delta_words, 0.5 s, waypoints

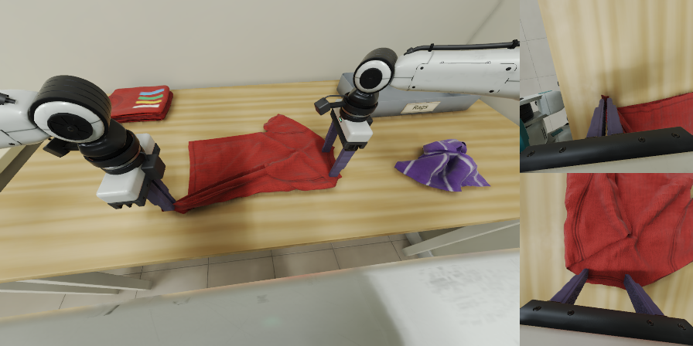R 213 414 344, 0 100 0, -1 0 100, 85. L -220 388 187, 1 100 0, -12 0 99, 5. Base. Head -7 54. Camera 429, 0 81 58, 100 0 0

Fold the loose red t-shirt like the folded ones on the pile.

R down 1 tipaway 0 L right 5 near 35 tipaway 0 open 2 B500500500 E501500
